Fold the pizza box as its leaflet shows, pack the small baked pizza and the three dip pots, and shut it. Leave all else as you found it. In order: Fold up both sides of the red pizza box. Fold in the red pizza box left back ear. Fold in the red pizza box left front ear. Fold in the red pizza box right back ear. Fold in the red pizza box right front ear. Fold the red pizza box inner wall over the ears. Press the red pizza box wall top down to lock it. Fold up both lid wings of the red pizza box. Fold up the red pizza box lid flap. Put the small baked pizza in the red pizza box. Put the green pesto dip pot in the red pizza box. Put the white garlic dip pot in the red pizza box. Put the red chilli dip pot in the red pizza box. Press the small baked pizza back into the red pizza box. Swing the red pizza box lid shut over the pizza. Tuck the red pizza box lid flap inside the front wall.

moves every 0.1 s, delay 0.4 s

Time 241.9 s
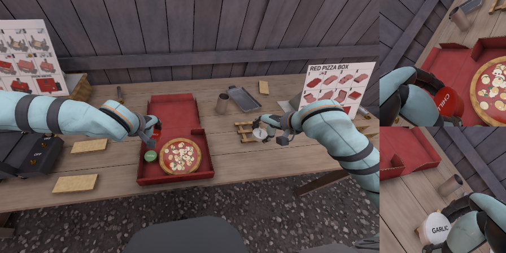C551 R562601325500600500470500596039t513511605i518564605m504562605e618588257 L467601323500600500466500406039t513487604i518435605m503435605e391535285 E492544

L491511510500523500500
L492512509501522499500e502502502
L494516507501517499500
L496522504501511500500
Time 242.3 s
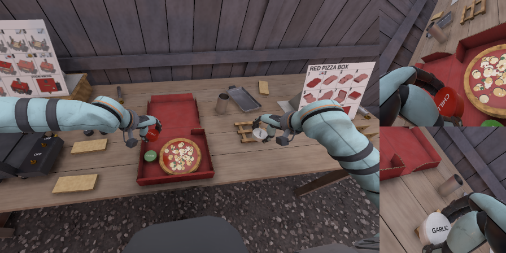C551 R562601325500600500470500596039t513511605i518564605m504562605e618588257 L464607328500600499435499424039t513487604i518435605m503435605e385539281 E492544

L497528501
L499530499
L500527499
L500522499
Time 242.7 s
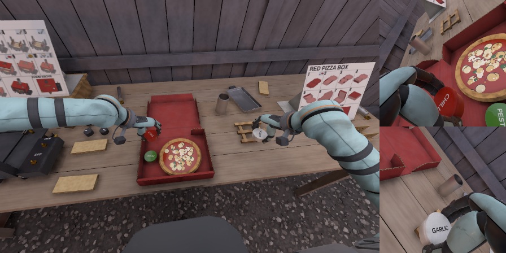C551 R562602325500600500470500596039t513511605i518564605m504562605e618588257 L461615332500600500416500446039t513487604i518435605m503435605e386541282 E492544

L500517499
L500513498
L499506499
L499501499500501500500
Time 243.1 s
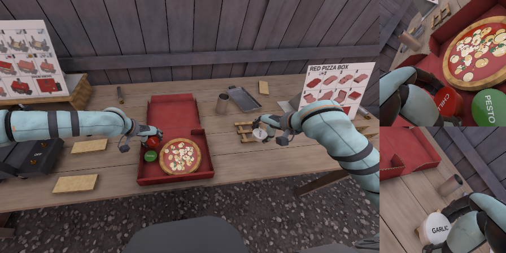C551 R562602325500600500470500596039t513511605i518564605m504562605e618588257 L461628333500600500415500448039t513487604i518435605m503435605e387549283 E492544

hold
L500498498
hold
Lt501485498i499511499m500505499
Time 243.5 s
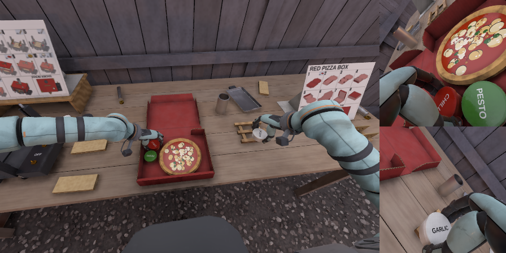C551 R562602325500600500470500596039t513511605i518564605m504562605e618588257 L460633333500600500415500448039t513487604i518435605m503435605e388554284 E492544

Lt500495500i500504500m500502500
Lt500501500i500499500m500499500
Lt500501500i500499500
Lt500501500i500498500m500498500
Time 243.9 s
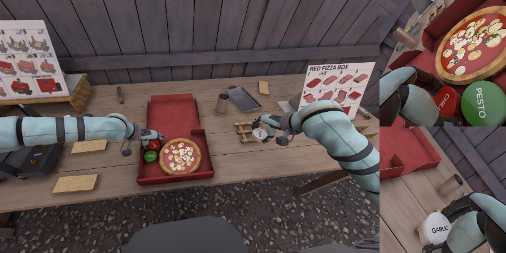C551 R562602325500600500470500596039t513511605i518564605m504562605e618588257 L460633333500600500414500449039t513487604i518435605m503435605e388554284 E492544

Lt500501500i500498500m500497500
Lt500505500i500494500m500494500
Lt500505500
Li499496500
hold
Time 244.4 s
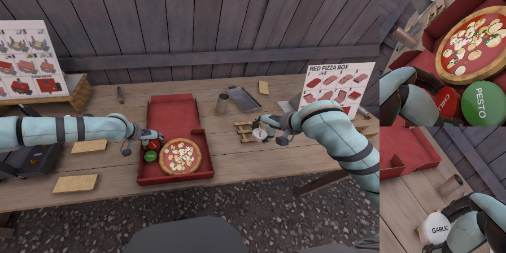C551 R562602325500600500470500596039t513511605i518564605m504562605e618588257 L460633333500600500414500449043t513489604i519433605m503434605e388554284 E492544

hold
hold
Rt502515498m500495499 L500487499
L500474499
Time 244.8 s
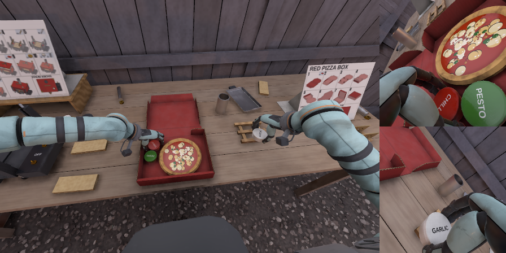C551 R562602325500600500470500596039t513511605i518564605m504562605e618588257 L460633333500600500414500449054t513494604i518427605m503428605e388554284 E492544

L500464499
L498458499500499500500e496473496
L489463502500493500500
L479473505500487500500
L470482508500483500500
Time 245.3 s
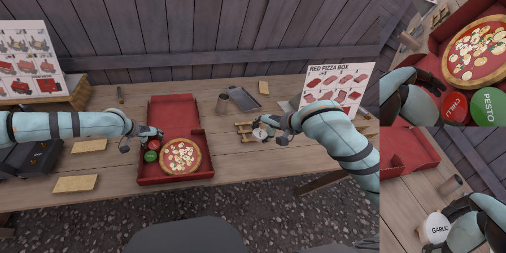C551 R562602325500600500470500596039t513511605i518564605m504562605e618588257 L460625333500600500414500449054t513494604i518427605m503428605e387550283 E492544

L466486510500480500500
L464487510500478500500
L464487510500478500500
L465487510500479500500
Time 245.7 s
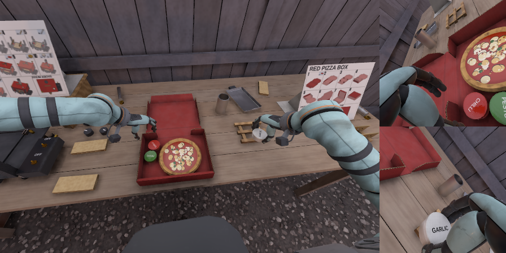C551 R562602325500600500470500596039t513511605i518564605m504562605e618588257 L454612335500600501422500437054t513494604i518427605m503428605e383540279 E492544

L465487510500478500500
L465487511500478500500
L467488510500480501500
L480492505500488501500
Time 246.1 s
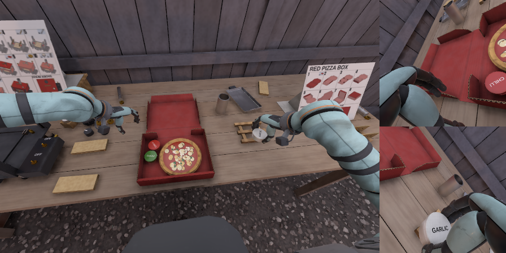C551 R562602325500600500470500596039t513511605i518564605m504562605e618588257 L439606340500600500447500415054t513494604i518427605m503428605e378535272 E492544

L494496501
hold
hold
hold
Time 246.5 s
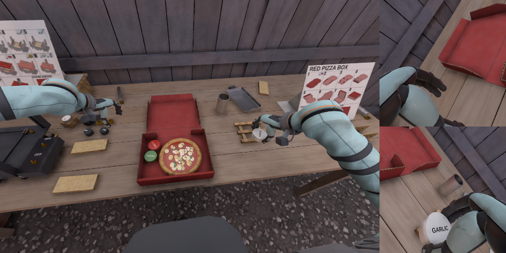C551 R562602325500600500470500596039t513511605i518564605m504562605e618588257 L425602344501600500473500404054t513494604i518427605m503428605e375533267 E492544

hold
R478501494500494500500
R456503489500488500500e487508525
R448504487500486500500t500516497e481511530 Le501497501
R447504487500485500500t500518497i499487498e477512530
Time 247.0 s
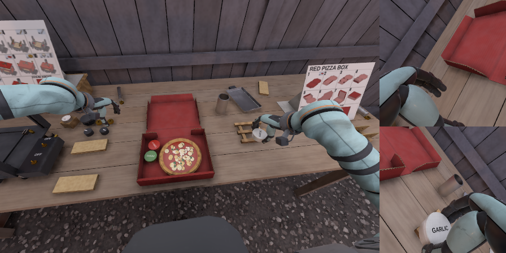C551 R562602325500600500470500596039t513511605i518564605m504562605e618588257 L424601345500600500476500403054t513494604i518427605m503428605e375532267 E492544

R448503487500485500500t500520496i499486497m500494498e473512530
R448504486500485501500t501521496i499485497e469513530
R448504487500485501500t501520496e465514529
R448504487500485501500t502519497i499486497m501494499e462514526
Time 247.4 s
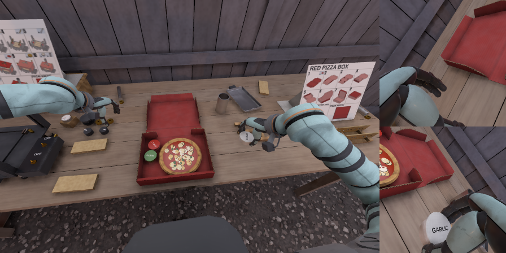C551 R547603322500600500457500590039t513511605i518564605m504562605e614590265 L424601345500600500476500403054t513494604i518427605m503428605e375531267 E492544

R447503487500485501500e459512524
R448503487500486500500e457511521
R448504486500485500500t501518497i500487497e456510518
R448504486500485501500e457508515
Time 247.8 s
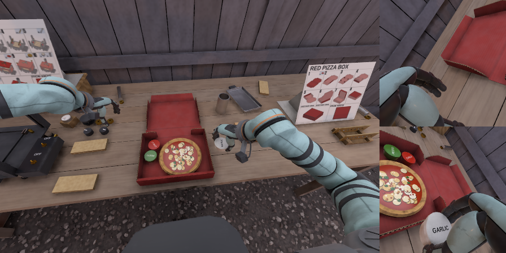C551 R524606317501600500438500579038t512512604i518564605m503562605e601596279 L424601345500600500476500403054t513494604i518427605m503428605e375531267 E492544

R449504487500485501500t501517498e456507512
R449503487500485501500i499488498e456505509
R449504487500486501500m500495499e456503507
R450505487500486501500t501517497e458501504
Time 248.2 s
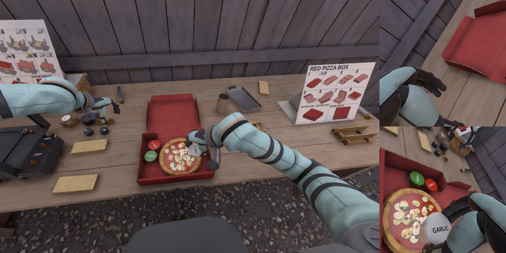C551 R501608312501600500423501563039t513512604i518564605m504562605e582601288 L424601345500600500476500403054t513494604i518427605m503428605e376531267 E492544

R459510489500488501500e467503499
R471516492500492501500e479507493
R486524495500496501500
R497530498
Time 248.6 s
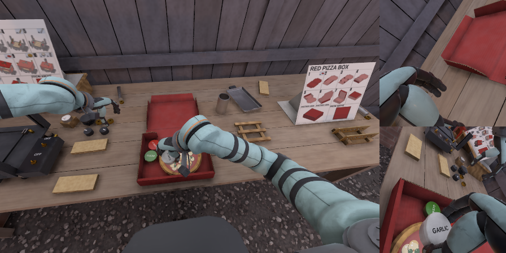C551 R478611307501600500411501545039t513512605i518564605m504562605e563602293 L424601345500600500476500403054t513494604i518427605m503428605e376531267 E492544

R501529499
R501524499 L501498499
R501519499
R501515499
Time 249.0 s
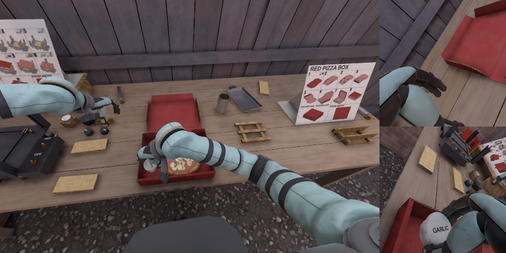C551 R465619304501600500406501533039t513512604i518564605m503562605e554605292 L424601345500600500476500403054t513494604i518427605m503428605e376531267 E492544

R501507499t501515498
hold
hold
hold
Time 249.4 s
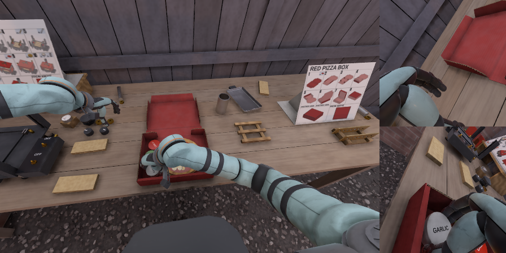C551 R464630304501600500406501533039t513512604i518564605m503562605e555609287 L424601345500600500476500403054t513494604i518427605m503428605e376531267 E492544

hold
hold
R501498500
R502498500
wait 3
Rt501508499i500494499m500497499
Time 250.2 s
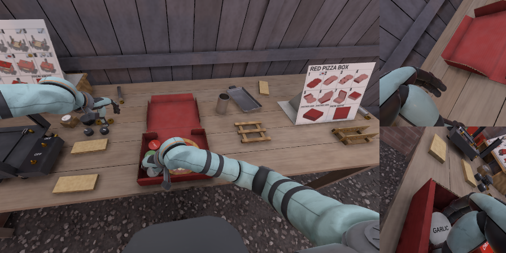C551 R465633304500600500406500533039t513512604i518564605m503562605e556610286 L424601345500600500476500403054t513494604i518427605m503428605e376531267 E492544

Rt500501500i500499500m500499500
Rt500499500i500501500m500501500
Rt500499500i500502500m500502500
Rt500499500i500502500m500503500
Rt500498500i500503500m500503500
Rt500494500i500507500m500509500
Rt500495500i500506500
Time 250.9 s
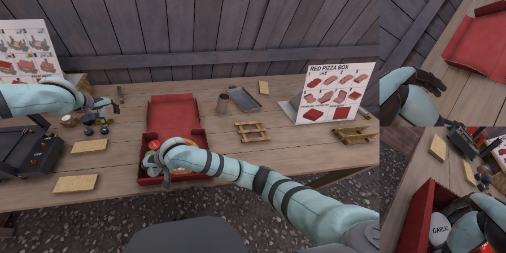C551 R465633304500600500406500533042t513510604i518565605m503563606e556610286 L424601345500600500476500403054t513494604i518427605m503428605e376531267 E492544

Rt500497500m500506500
Rt500501500
Rt500501500
hold
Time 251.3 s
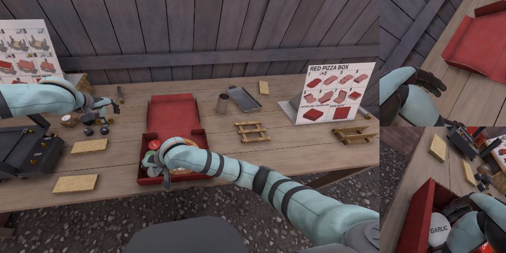C551 R465633304500600500406500533051t513506604i518570605m503569606e556610286 L424601345500600500476500403054t513494604i518427605m503428605e376531267 E492544

hold
R501486499
R501472499
R500461499
R503455501
R513463512e503484517
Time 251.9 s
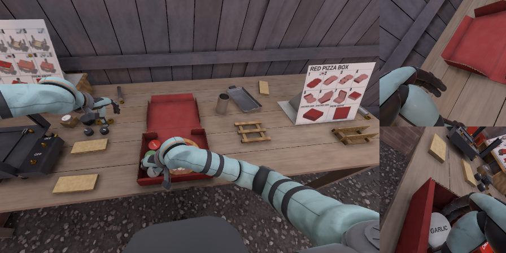C551 R465632304500600500406501533055t513506604i518573605m503573606e556610286 L424601345500600500476500403054t513494604i518427605m503428605e376531267 E492544

R525475524e516487512
R532482531e525488510
R535484533e527488509
R535485534
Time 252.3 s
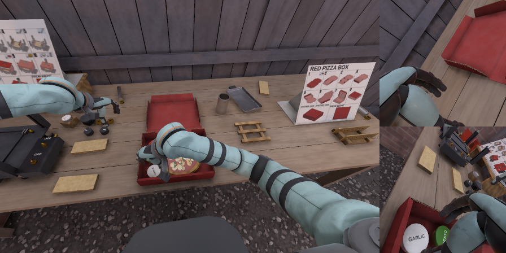C551 R466615305500600500406500533055t513506604i518573605m503573606e554604293 L424601345500600500476500403054t513494604i518427605m503428605e376531267 E492544

R534485534
R534485534
R535486534
R535486533e517489503
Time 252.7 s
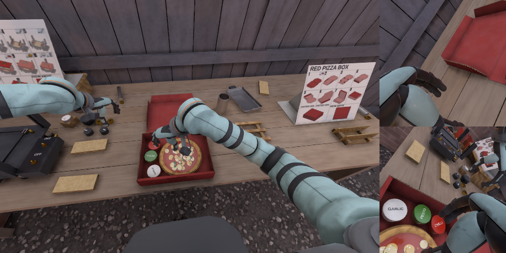C551 R480608319500600500406500533055t513506604i518573605m503573606e563598297 L424601345500600500476500403054t513494604i518427605m503428605e376531267 E492544

R535486533e514489503
R534486534e513487504
R531486531e510486504
R520491518
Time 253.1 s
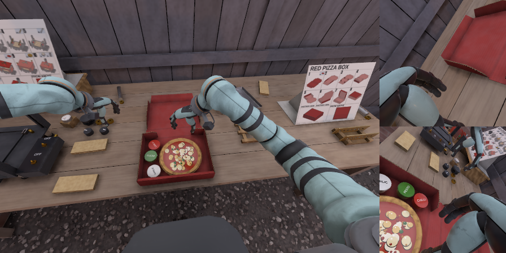C551 R495602334500600500406500533055t513506604i518573605m503573606e574592299 L424601345500600500476500403054t513494604i518427605m503428605e376531267 E492544

R507496505
R501498500501500500500
hold
hold
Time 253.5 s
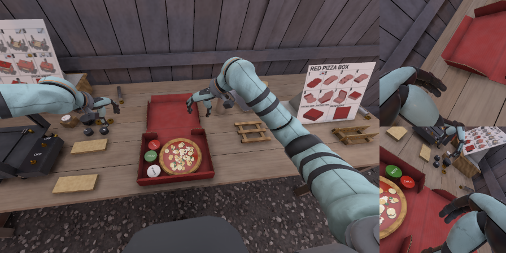C551 R509596348500600499406500533055t513506604i518573605m503573606e580586301 L424601345500600500476500403054t513494604i518427605m503428605e375531267 E492544

hold
hold
B501501496
B505503486
R500499499 B508504477
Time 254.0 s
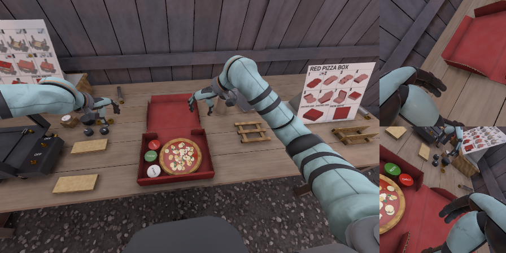C551 R509596349500600500406500533055t513506604i518573605m503573606e581586301 L424601345500600500476500403054t513494604i518427605m503428605e376531267 E492544

B506503480
hold
hold
hold
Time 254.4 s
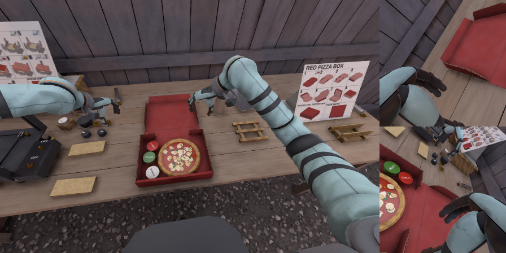C551 R509596349500600500406500533055t513506604i518573605m503573606e580586302 L424601345500600500476500403054t513494604i518427605m503428605e375531266 E492544

hold
hold
hold
hold
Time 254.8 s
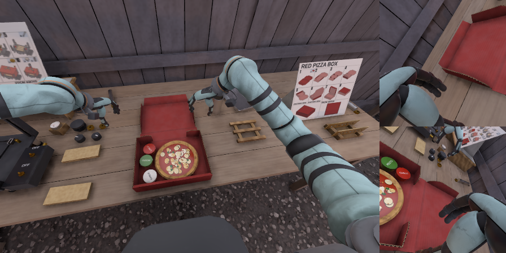C551 R509596348500600500406500533055t513506604i518573605m503573606e581586300 L424601344500600500476500403054t513494604i518427605m503428605e376531266 E492544

hold
hold
R496505480499499504500
R492512462497498508500
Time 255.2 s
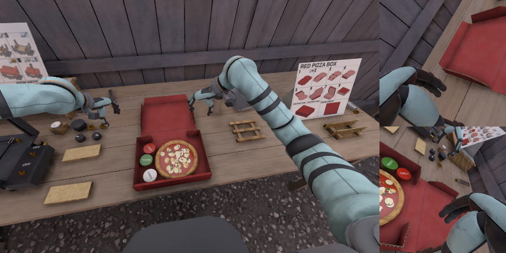C551 R509596349500600500406500533055t513506604i518573605m503573606e581586301 L424601345500600500476500403054t513494604i518427605m503428605e376531267 E492544

R491514456497498510500 L501499499
R490515456497498511500e505531472
R490515456496498510500e502532469
R490515456496498510500e501530467
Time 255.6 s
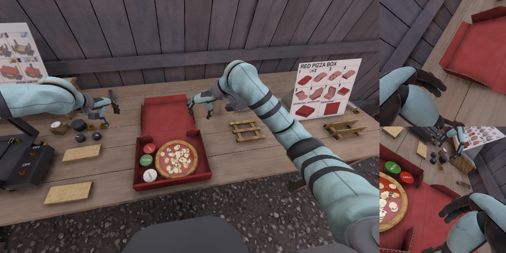C551 R508598343496600499405496532055t513506604i518573605m503573606e582588299 L424601345500600500476500403054t513494604i518427605m503428605e376531267 E492544

R490514456496498510500e500528465
R490515457496498510500e499527462
R491517461497498509500e497525462
R493519468497498507500e496521463
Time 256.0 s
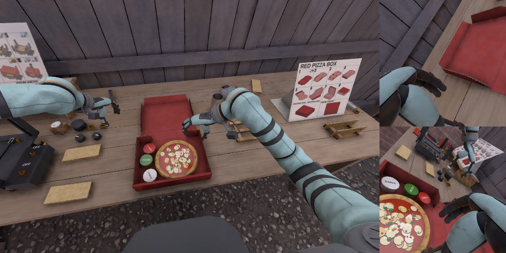C551 R502605324481598494406483530055t513506604i518573605m503573606e585601287 L424601345500600500476500403054t513494604i518427605m503428605e376531267 E492544

R496524482498499504500e495516469
R499528494e495511476
R501528498e496508482
R501525499e496506485
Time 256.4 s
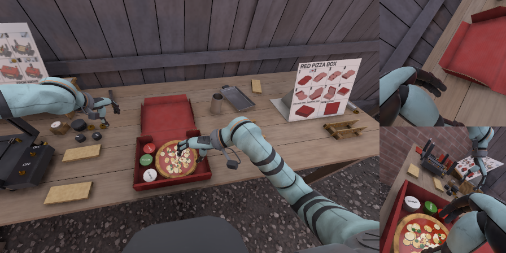C551 R497613306467594489409471529055t513506604i518573605m503573606e584613270 L424601345500600500476500403054t513494604i518427605m503428605e376531267 E492544

R501521500e496505488
R500515500
R499508501
R498501503
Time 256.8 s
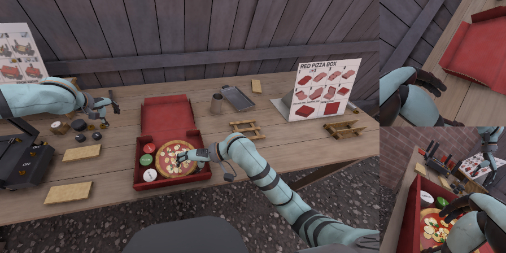C551 R497625304465593488409470528055t513506604i518573605m503573606e582619258 L424601345500600500476500403054t513494604i518427605m503428605e376531267 E492544

R499498503
R501499503
R501499503
R501498503
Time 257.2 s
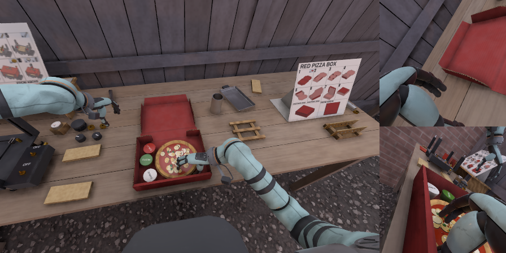C551 R496631304465593488409470528055t513506604i518573605m503573606e581620255 L424601345500600500476500403054t513494604i518427605m503428605e376531267 E492544

R502497500
R503494496
R503481496t500501500
R502468498e504493516
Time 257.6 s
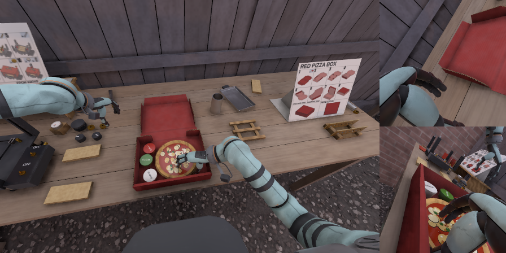C551 R496631306465593488409470528055t513505604i518573605m503573606e580620256 L424601345500600500476500403054t513494604i518427605m503428605e376531267 E492544

R500463499
R500465502500499500500
R504473515502497496500
R507481531504494492500e501477543
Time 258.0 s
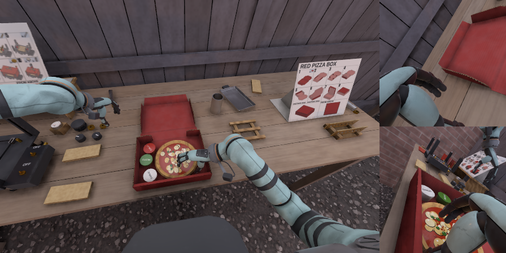C551 R497625305465593488409470529055t513506604i518573605m503573606e582619257 L424601345500600500476500403054t513494604i518427605m503428605e376531267 E492544

R509487541505492490500e497474545
R510490544505492489500e496472543
R510490545506492489500e493470539
R510490545507492489500e490470535
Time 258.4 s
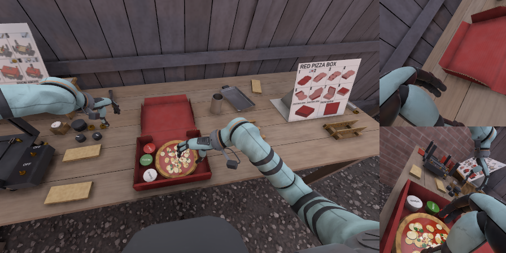C551 R498613310470595489407473525054t513506604i518573605m503573606e584613270 L424602345500600500476500403054t513494604i518427605m503428605e376531267 E492544

R510490544507492489500e487470532
R510491541506493489500e485473528
R506494525504496493500e490483517
hold
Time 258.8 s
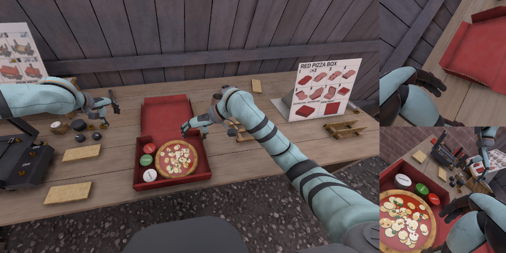C551 R503609330487599494401488511054t513506604i518573605m503573606e583601288 L424601345500600500476500403054t513494604i518427605m503428605e376531267 E492544

R501499499501500500500
hold
R500499501502500500500t500503500i500497500m500497500 L501499500499500498500t500502500i500497500m500497500
R498504516509498501500t500509500i500492500m500491500 L499505509497499489500t500503500
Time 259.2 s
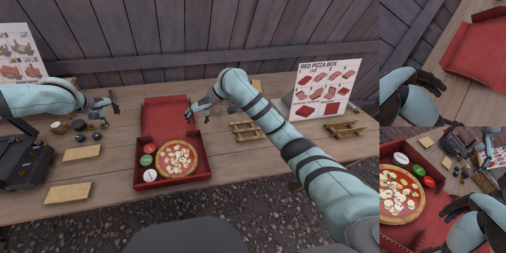C551 R507606345500600499400500502054t513506604i518573605m503573606e578590299 L424602345500600500476500403054t513494604i518427605m503428605e376531267 E492544

R497510531516495501500t500512500i500488500m500488500 L498510518495498480500
R496512538520494501500t500507500i499496500m500498499 L497512522494498476500
R496512538521495502500t500499500i500499500m500498500 L497512523494497475500
R497512537521495502500t500502500i500497500m500497500 L498512523495497475500
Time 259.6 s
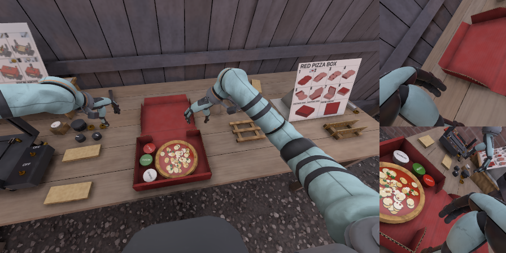C551 R506606346500600503400500501052t513507604i518572605m503572606e578590300 L424602346504600498476499403056t513495604i518426606m503426605e375531267 E492544

R497512537521495502500t500509499i500492499m500494499 L499512522495497475500
R497512537521495501500t500501500i500498500m500498500 L499512521495497475500
R497514536520495501500t500503499i500497499m500498499 L499512519496497477500e522551515
R497520530513497501500t500498500i500501500m500500501 L500508510498498486500
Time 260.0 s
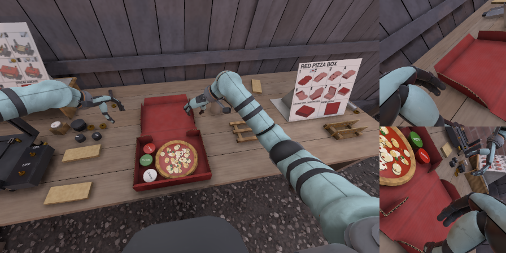C551 R505612364496595531400498492038t513514605i518565606m503565605e571593299 L424607355538592489479497402059t513497604i518425606m503425605e377542271 E492544

R498525522 L500503501499499495500
R499525510
R500521501
R501512499m500500499
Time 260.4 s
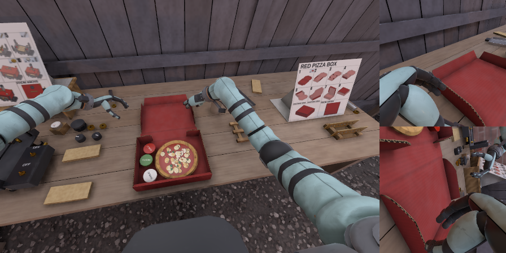C551 R503619381491583555401500484029t513519604i518560605m503561605e564595299 L424612364568572485481496402059t513497604i518425605m503425605e383563276 E492544

hold
hold
hold
hold
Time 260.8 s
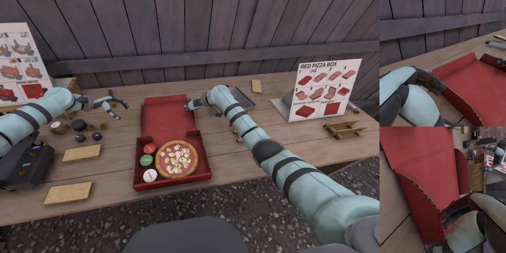C551 R503629385491582556401500484030t513518604i518560605m503561606e559595300 L424613364569571485482497402059t513497604i518425605m503425605e384565277 E492544

R501498498
L503498498
hold
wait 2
Rt500504500i500496500m500496500
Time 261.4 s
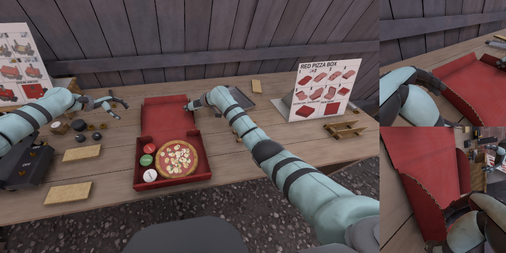C551 R503630385491582557401500484030t513518604i518560605m503561605e558595300 L424613364569571485482497402059t513497604i518425606m503425605e384565277 E492544

hold
Rt500504500i500496500m500496500
Rt500504500i500496500m500496500
Ri500496500m500496500
Rt500503500i500496500m500496500
Rt500503500i500496500m500496500
